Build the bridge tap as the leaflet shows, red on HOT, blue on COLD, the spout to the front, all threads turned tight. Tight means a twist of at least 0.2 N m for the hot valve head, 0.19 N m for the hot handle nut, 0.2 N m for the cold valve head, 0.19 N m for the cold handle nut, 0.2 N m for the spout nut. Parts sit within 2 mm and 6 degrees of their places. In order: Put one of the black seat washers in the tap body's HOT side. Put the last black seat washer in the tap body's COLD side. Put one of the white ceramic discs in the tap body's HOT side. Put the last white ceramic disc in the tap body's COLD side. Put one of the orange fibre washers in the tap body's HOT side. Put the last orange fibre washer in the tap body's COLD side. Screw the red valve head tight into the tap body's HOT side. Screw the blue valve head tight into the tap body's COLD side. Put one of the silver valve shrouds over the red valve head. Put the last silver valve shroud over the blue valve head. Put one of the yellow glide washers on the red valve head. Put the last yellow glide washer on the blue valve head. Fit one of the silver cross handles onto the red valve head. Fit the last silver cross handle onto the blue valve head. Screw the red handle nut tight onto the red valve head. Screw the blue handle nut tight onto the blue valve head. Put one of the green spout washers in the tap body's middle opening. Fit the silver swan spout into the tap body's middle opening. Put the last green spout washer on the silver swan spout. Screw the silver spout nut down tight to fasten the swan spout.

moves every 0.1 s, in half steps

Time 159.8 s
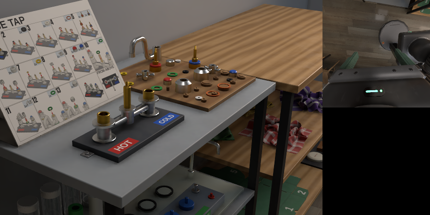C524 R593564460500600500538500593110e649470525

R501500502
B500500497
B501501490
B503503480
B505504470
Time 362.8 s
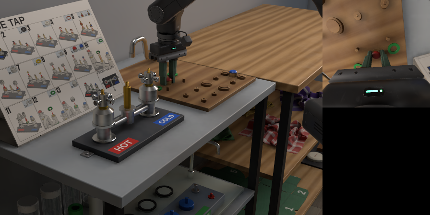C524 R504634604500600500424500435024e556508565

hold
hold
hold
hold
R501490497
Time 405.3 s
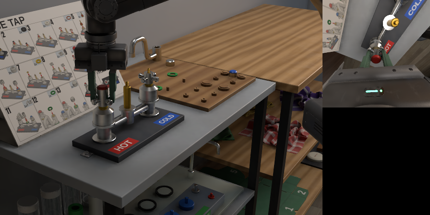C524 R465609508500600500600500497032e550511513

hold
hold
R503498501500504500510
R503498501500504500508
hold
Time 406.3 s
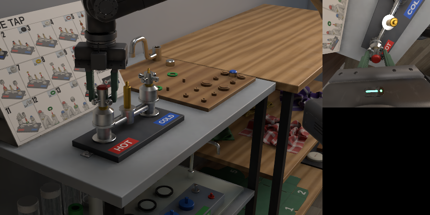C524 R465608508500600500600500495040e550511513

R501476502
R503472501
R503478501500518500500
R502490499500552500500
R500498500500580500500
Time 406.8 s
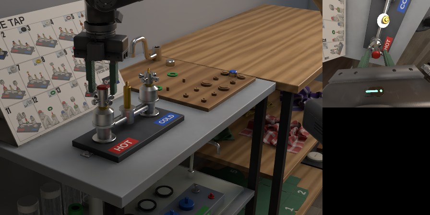C524 R465603508500600500597500477040e551509513

R501498502500594500500
R503498501500594500500
R503498501500590500500
R503500501500568500460
R503500501500532500500
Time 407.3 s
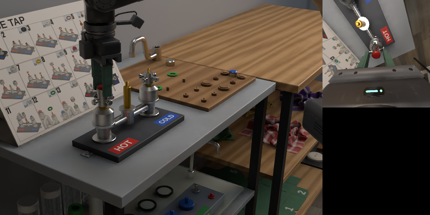C524 R465604508500600500549500413040e551509513

hold
hold
hold
hold
hold
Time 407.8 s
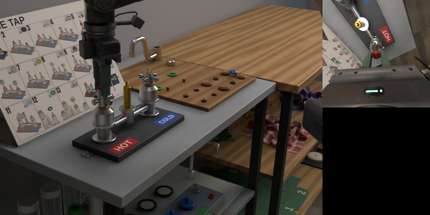C524 R465604508500600500548500413024e551509513

hold
hold
hold
R503498501500492500500
R503498501500484500500
R503498501500480500500
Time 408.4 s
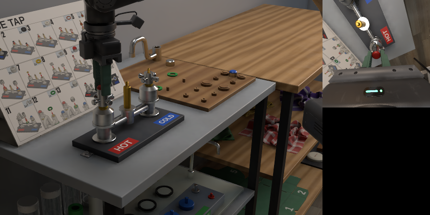C524 R465604508500600500553500415025e551509513

R501498502498480501500
R500498500498480501500
R503498501500480500500
R503498501500480500500
R503498501500482500500
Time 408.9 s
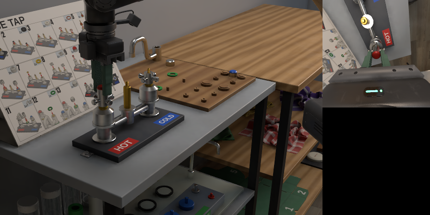C524 R465604508500600500567500426025e551509513

R503498501500482500500
R502498499500480500500
R502498499500480500500
R502498499500480500500
R503498501498482501500
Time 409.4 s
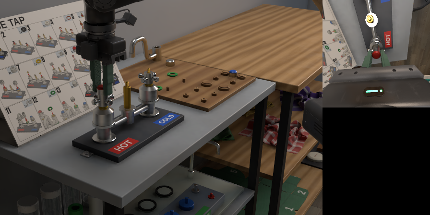C524 R465604508500600500579500438024e551509513

R503498501498482501500
R503498501500480500500
R503498501500480500500
R503498501500480500500
R503498501500480500500
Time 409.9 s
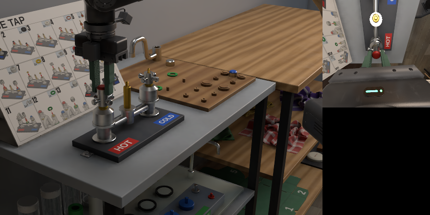C524 R465604508500600500588500452025e551509513

R503498501500480500500
R502498499500480500500
R502498499500480500500
R502498499500480500500
R503498501500480500500
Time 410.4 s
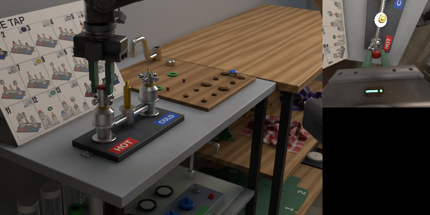C524 R465604508500600500595500468025e551509513

R503498501500480500500
R503498501500482500500
R503498501498482501500
R503498501498480501500
R503498501500480500500
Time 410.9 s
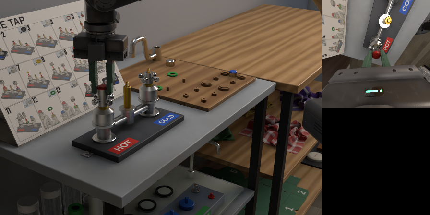C524 R465603508500600500599500485024e551509513

R503498501500482500500
R502498499500480500500
R502498499500480500500
R503498501500480500500
R503498501500480500500
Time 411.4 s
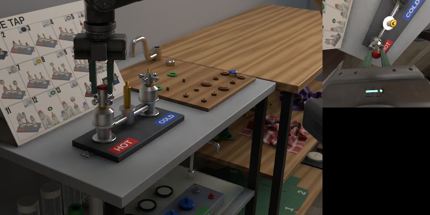C524 R465603508500600500600500502025e551509513

R503498501500480500500
R503498501500480500500
R503498501500480500500
R503498501500480500500
R503498501500480500500
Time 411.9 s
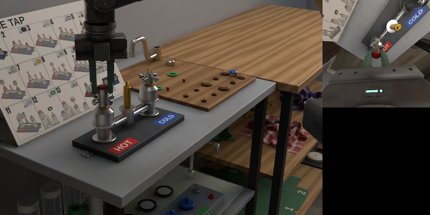C524 R465603508500600500598500520025e551509513

R503498501500482500500
R503498501500482500500
R503498501500480500500
R503498501500480500500
R503498501500482500500
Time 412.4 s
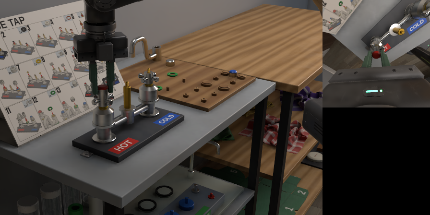C524 R465603508500600500594500535024e551509513

R503498501500482500500
R503498501500480500500
R503498501500480500500
R503498501500480500500
R503498501500480500500
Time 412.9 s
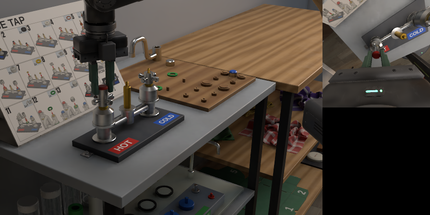C524 R465603508500600500586500551025e551509513

hold
hold
hold
R503500501500490500500
R503500501500482500500
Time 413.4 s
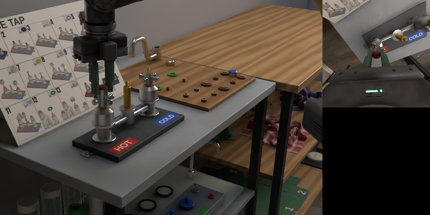C524 R465603508500600500582500557025e551509513

R503500501500480500500
R503498501500480500500
R503498501500480500500
R503498501500482500500
R503498501500482500500
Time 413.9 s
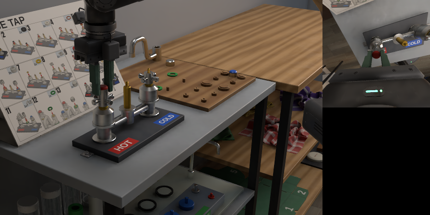C524 R465603508500600500570500572025e551509513

R503498501500480500500
R503498501500480500500
R503498501500480500500
R503498501500480500500
R503498501499482498500
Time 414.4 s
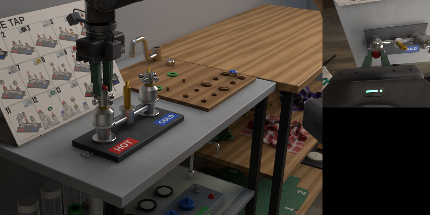C524 R465603508500600500556500583024e551509513

R501500502500482500500
R501500502500480500500
R501500502500480500500
R503500501500480500500
R503498501500480500500
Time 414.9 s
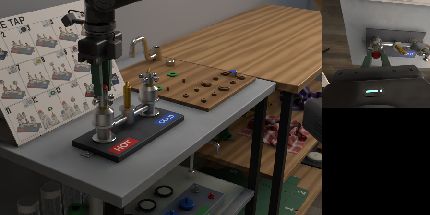C524 R465603508500600500541500591025e551509513

R503498501500480500500
R503498501500480500500
R503498501500480500500
R503498501500480500500
R501498502500480500500
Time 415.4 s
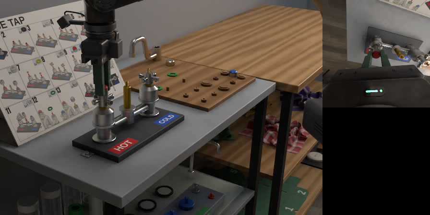C524 R465603508500600500524500597025e551509513

R501498502500482500500
R503498501500482500500
R503498501500480500500
R503500501500480500500
R503500501500482500500
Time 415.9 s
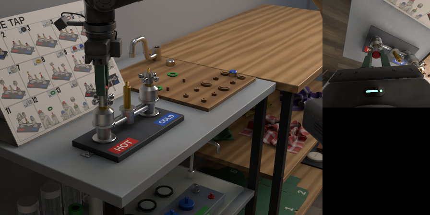C524 R465603508500600500508500600024e551509513

R503500501500482500500
R503498501500480500500
R503498501500478500500
R501498502500480500500
R501498502500480500500
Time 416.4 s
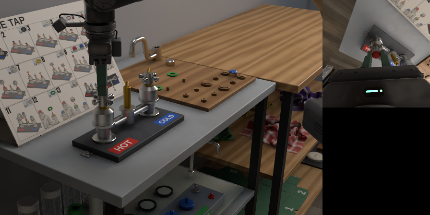C524 R465603508500600500491500600025e551509513

R503498501500480500500
R503498501498480501500
R503500501500480500500
R503500501500480500500
R501500502500482500500
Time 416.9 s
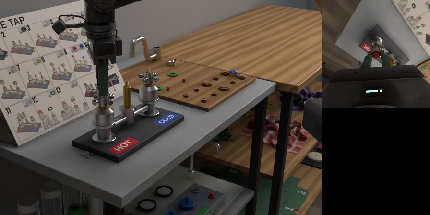C524 R465603508500600500473500596025e551509513

R501498502500482500500
R503498501500480500500
R503498501500480500500
R503498501500482500500
R501498502500482500500
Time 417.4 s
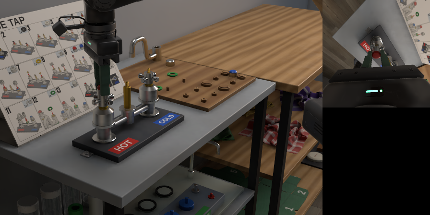C524 R465603508501600500458500591024e551509513

R503498501500480500500
R503498501500480500500
R503498501498480501500
R500498500499480503500
R500498500501480502500
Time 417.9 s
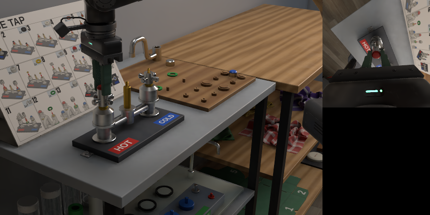C524 R465603508500600500443500582025e551509513

R503500501500482500500
R503500501500488500500
hold
hold
R503500501500490500500
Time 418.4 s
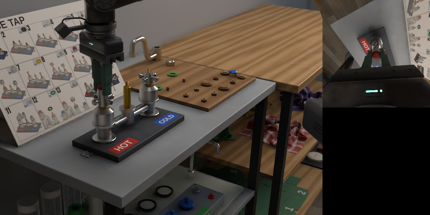C524 R465603508500600500437500578025e551509513

R503500501500484500500
R503500501500482500500
R503498501500480500500
R502498499500480500500
R502498499500480500500
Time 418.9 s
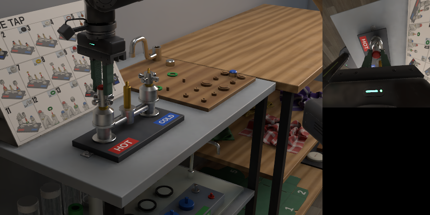C524 R465603508500600500425500566025e551509513

R502498499500480500500
R503498501500480500500
R503498501500482500500
R503498501500482500500
R502498499500480500500
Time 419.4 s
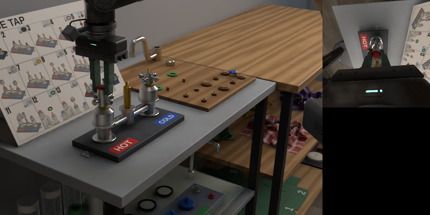C524 R465603508500600501416500554024e551509513

R502498499500480500500
R502500499498480501500
R502500499498480501500
R503500501500480500500
R503498501500480500500
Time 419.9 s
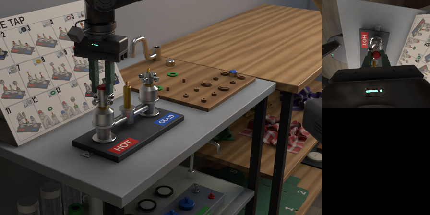C524 R465603508500600500407500536025e551509513

R503498501500480500500
R503498501500480500500
R503498501500480500500
R502498499500480500500
R502498499500482500500
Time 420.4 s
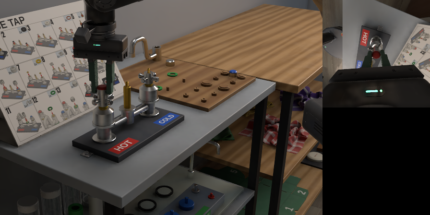C524 R465603508500600500402500519025e551509513

R503498501500482500500
R503498501500482500500
R503498501500480500500
R503500501500480500500
R503500501500480500500
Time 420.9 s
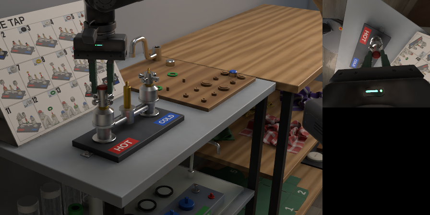C524 R465603508500600500400500504024e551509513

R503500501500480500500
R503500501500480500500
R503500501500482500500
R503500501500482500500
R503500501500480500500
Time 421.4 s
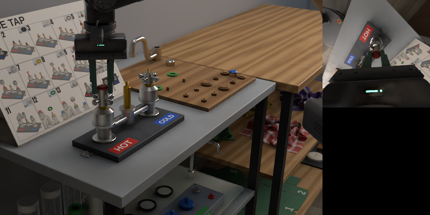C524 R465603508500600501401500487024e551509513

R503500501500480500500
R503500501500482500500
R503500501500484500500
R503500501500490500500
hold
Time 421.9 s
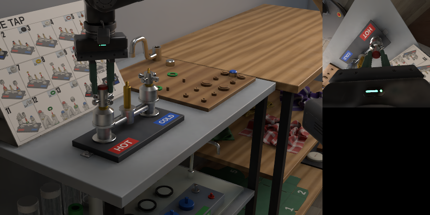C524 R465603508500600501404500472024e551509513

hold
R503500501500492500500
R503500501500484500500
R503500501500482500500
R503500501500482500500
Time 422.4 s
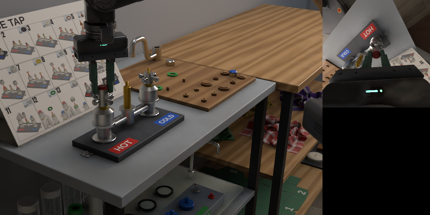C524 R465603508500600501408500462024e551509513

R503500501500482500500
R503500501500482500500
R503500501500482500500
R503500501500482500500
R503500501500482500500
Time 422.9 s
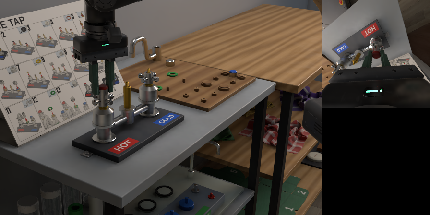C524 R465603508500600500415500448024e551509513

R503500501500482500500
R503500501500482500500
R503500501500482500500
R503500501500482500500
R503500501500482500500
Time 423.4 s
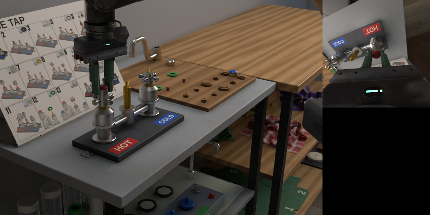C524 R465603508500600500425500434024e551509513

R503500501500482500500
R503500501500482500500
R503500501500482500500
R503500501500482500500
R503500501500482500500
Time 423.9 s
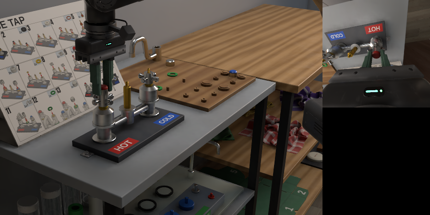C524 R465603508500600500437500422024e551509513

R503500501500482500500
R503500501500482500500
R503500501500480500500
R503500501500480500500
R503500501500482500500
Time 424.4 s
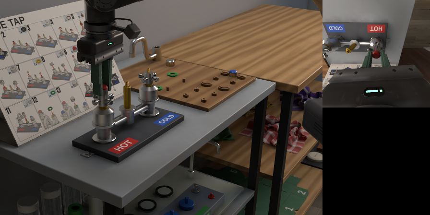C524 R465603508499600500454500411024e551509513

R503500501500482500500
R503500501500482500500
R503500501500482500500
R503500501500482500500
R503500501500482500500
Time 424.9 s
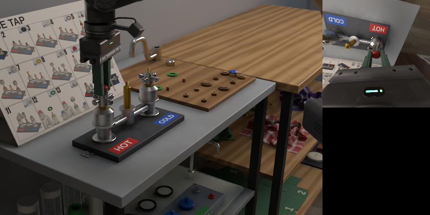C524 R465603508499600500470500405024e551509513

R503500501500482500500
R503500501500482500500
R503500501500482500500
R503500501500482500500
R503500501500484500500
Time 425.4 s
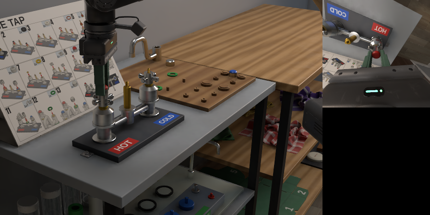C524 R465603508499600500486500401024e551509513

R503500501500490500500
hold
hold
R503500501500500500524
hold
hold
